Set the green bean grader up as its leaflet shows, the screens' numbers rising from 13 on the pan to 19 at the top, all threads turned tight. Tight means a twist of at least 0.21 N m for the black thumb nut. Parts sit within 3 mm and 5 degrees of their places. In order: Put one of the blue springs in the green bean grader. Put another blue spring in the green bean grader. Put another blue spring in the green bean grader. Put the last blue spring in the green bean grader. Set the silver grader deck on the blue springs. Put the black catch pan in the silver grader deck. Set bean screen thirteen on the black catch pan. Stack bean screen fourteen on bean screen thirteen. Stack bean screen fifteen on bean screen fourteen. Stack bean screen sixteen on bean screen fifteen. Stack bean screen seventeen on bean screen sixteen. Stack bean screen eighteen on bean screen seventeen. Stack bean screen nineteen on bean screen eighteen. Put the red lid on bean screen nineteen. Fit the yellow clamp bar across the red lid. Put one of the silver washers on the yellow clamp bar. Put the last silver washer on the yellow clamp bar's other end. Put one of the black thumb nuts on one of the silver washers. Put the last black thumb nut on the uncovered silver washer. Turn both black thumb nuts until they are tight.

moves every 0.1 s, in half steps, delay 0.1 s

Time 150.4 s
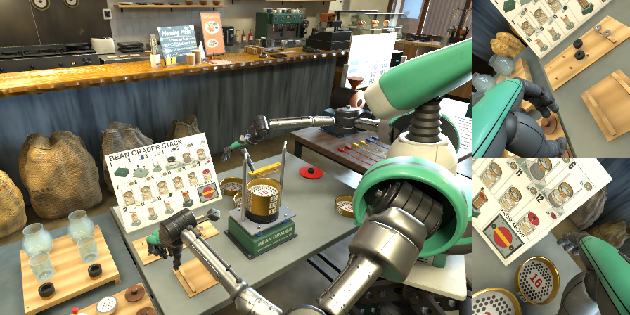C528 R501660538503600498421503561096t515472614i521621614m504622615r487622612l471618591e606606529 L455663409500600500555499416037t515479625i524427626m506427625r490460566l479461559e527630331

R527498518 B506513501
R526500517 B505513501
R523500517 B505512501
R521500512 B505510500
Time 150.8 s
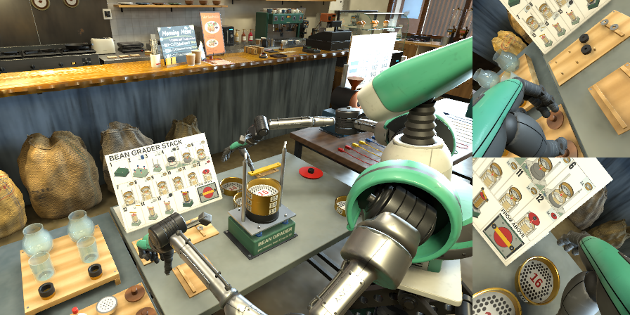C528 R502660538503600498421503561096t515472614i521621614m504622615r487622612l471618591e606606527 L450663405500600499555499416037t515479625i524427626m506427625r490460566l479461559e522630328

R517498511 B504509500
R516500513e514492505 B503508501
R513498510 B503506501
R510498504 B502505500
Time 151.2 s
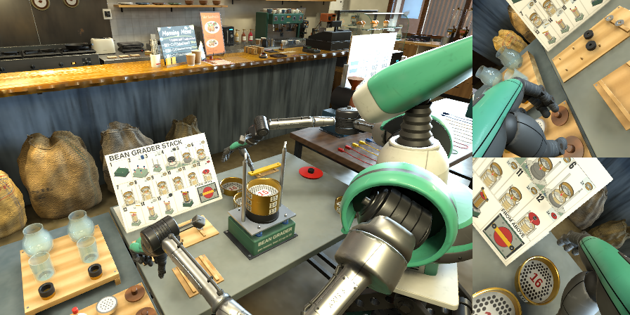C528 R501660538503600498421503561096t515472614i521621614m504622615r487622612l471618591e606605526 L447663402500600500555499416037t515479625i524427626m506427625r490460566l479461559e519630325

R507500504
B500502500
R501498501
hold
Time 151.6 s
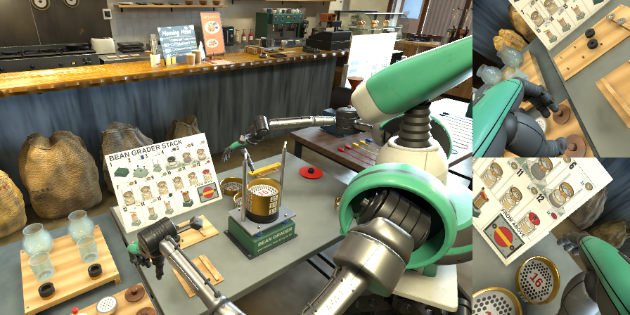C528 R502660538503600498421503561096t515472614i521621614m504622615r487622612l471618591e606605526 L446663401500600500555499416037t515479625i524427626m506427625r490460566l479461559e517630324

hold
R500502503
R499516510500498500500
R495534520500496500500
R490560535500494500500
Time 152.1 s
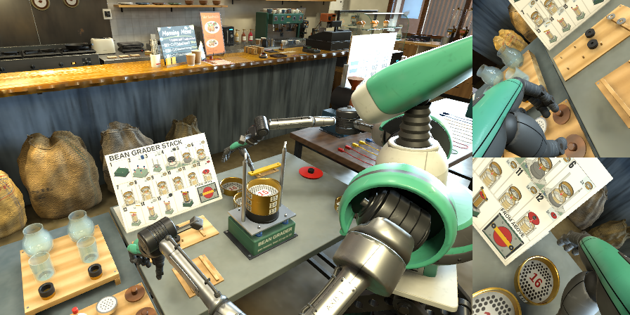C528 R501661539503600498421503561096t515472614i521621614m504622615r487622612l471618591e605605526 L446663401500600500555499416037t515479625i524427626m506427625r490460566l479461559e517630324

R486578548500492500500
R484588551500492500500
R484582548501492501500
R489564537501494501500
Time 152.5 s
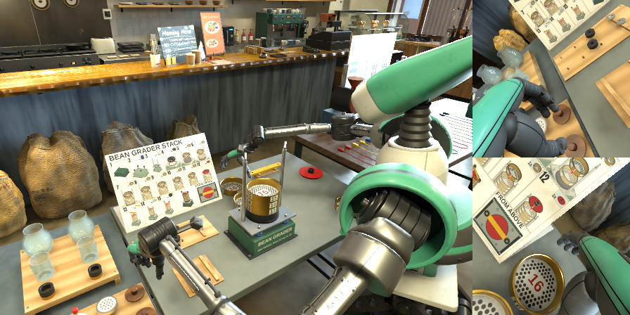C528 R499676548504600498418504556096t515472614i521621614m504622615r487622612l471618591e600611522 L446663401500600499555499416037t515479625i524427626m506427625r490460566l479461559e517630324

R493542524501496501500
R496522513
R497508506
hold
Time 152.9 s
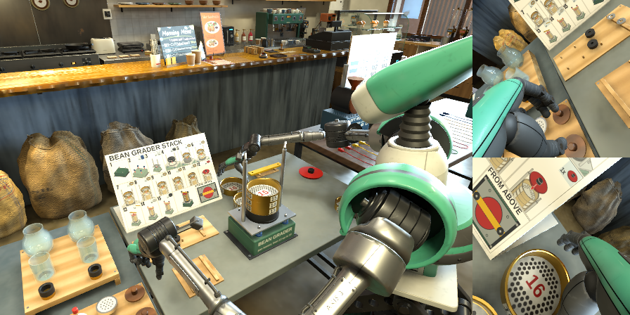C528 R497686553504600498416504554096t515472614i521621614m504622615r487622612l471618591e595616519 L446663401500600499555499416037t515479625i524427626m506427625r490460566l479461559e517630324

R501500501
hold
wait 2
R499518499500498500500
R497536497
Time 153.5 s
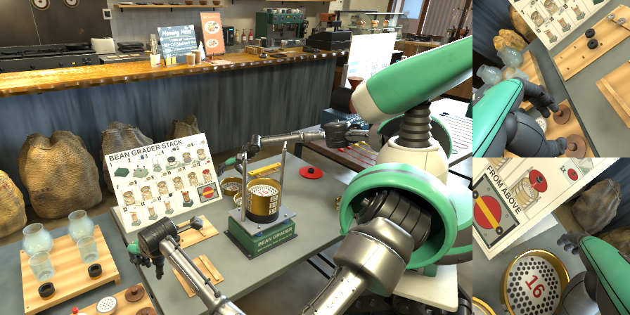C528 R497686554503600498416504554096t515472614i521621614m504622615r487622612l471618591e595616519 L446663401500600500555499416037t515479625i524427626m506427625r490460566l479461559e517630324

R496546496
R497538497
R500522500
hold
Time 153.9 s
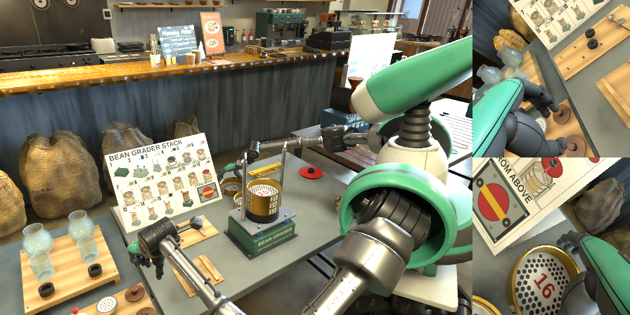C528 R496694553503600498415504553096t515472614i521621614m504622615r487622612l471618591e592620515 L446663401500600499555499416037t515479625i524427626m506427625r490460566l479461559e517630324

R500500500
Rt500503502i500497502m500498502r500497502l500498502
Rt500508505i500492506m500492506r500492506l500493506
Rt500510507m500493505r500494504l500495505
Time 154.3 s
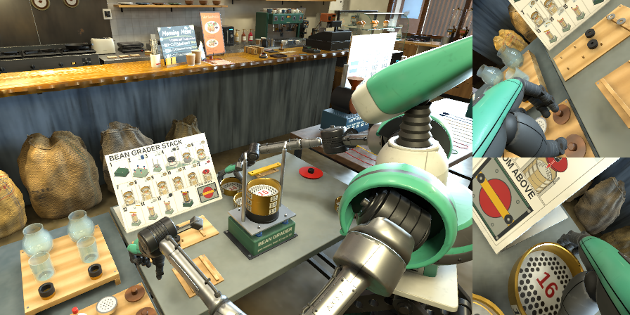C528 R496695553503600498415504553096t515473614i521621615m504621616r487622612l471618591e592620515 L446663401500600500555499416037t515479625i524427626m506427625r490460566l479461559e517630324

Rt500505502i500498500m500499499r500496503l500496503
Rt501513504i499495501m500500498
Rt501522506i499490503m500498499
Ri499489504
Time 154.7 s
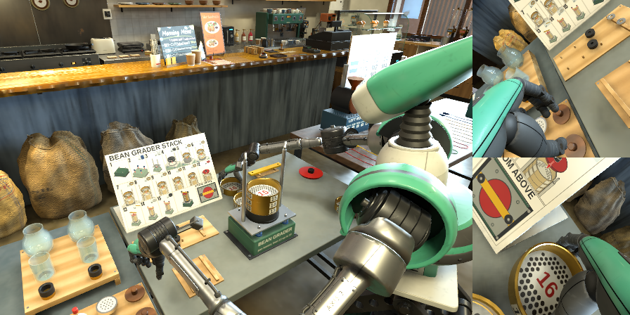C528 R496695553503600498415504553096t515479618i521616617m504617618r487615617l472612597e592620515 L446663401500600500555500416037t515479625i524427626m506427625r490460566l479461559e517630324

Rt501519505i499486505m500494502r500498501l500498502
Ri499485506m500493503r500497502
Ri499485506
Rt499517504
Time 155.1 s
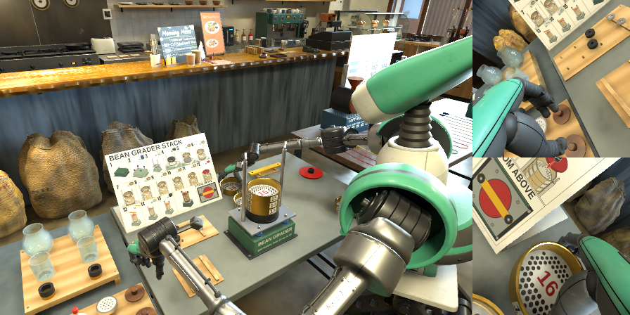C528 R496695553503600498415503553096t516484620i521615618m503615619r488614618l471611598e592620515 L446663401500600500555499416037t515479625i524427626m506427625r490460566l479461559e517630324

R503496500e501492504
R503480500e506484511
R501460501
R507442499
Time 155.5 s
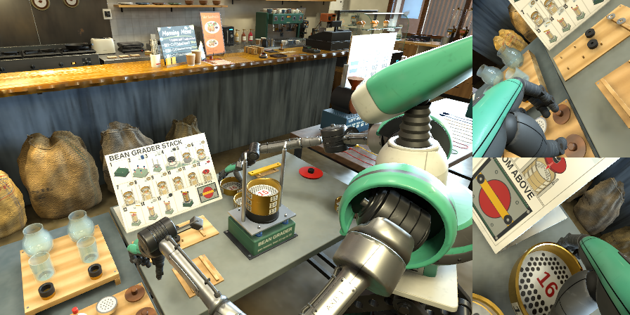C528 R496694553503600499415503553096t515484620i521614619m503614620r488612619l472610598e592619516 L446663401500600500555499416037t515479625i524427626m506427625r490460566l479461559e517630324

R516432496499498501500
R520430480
R516430457
R512426436
